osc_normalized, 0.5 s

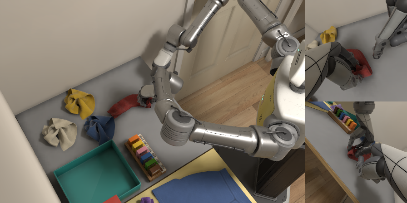R 615 -115 42, 7 19 -98, 33 92 21, 0, tips 27 86 101, 31 119 131, 5 44 71, -10 41 63. L 628 21 24, -6 1 -100, -100 -2 6, 10, tips 17 -40 132, 25 -65 134, 6 -66 134, -11 -64 132. Base. Camera 452 919 1504, 9 -52 -85, -96 -26 6

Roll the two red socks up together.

[0.000, 0.000, 0.000, 0.000, 0.000, 0.000, 1.00, 0.000, 0.000, 0.000, 0.000, 0.000, 0.000, 0.000, 0.000, 0.000, 0.000, 0.000, 0.000, 0.029, 0.001, 0.025, -0.002, 0.473, 0.003, 0.89, -0.005, -0.004, -0.006, -0.006, 0.007, 0.001, 0.000, 0.000, 0.000, 0.000, 0.007, 0.000, 0.000, 0.000, 0.000]
